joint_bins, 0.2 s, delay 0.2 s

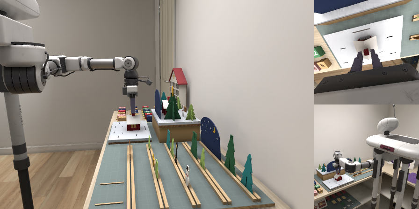R joints -95 97 87 116 83 89 -20, 595 265 125, 2 -1 -100, 0 -100 1, 24. Torso joints 643. Base. Camera 571 -772 334, 13 98 -17, 99 -14 -1

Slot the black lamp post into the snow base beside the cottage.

143 132 123 132 122 131 132 57 128 128 128 128
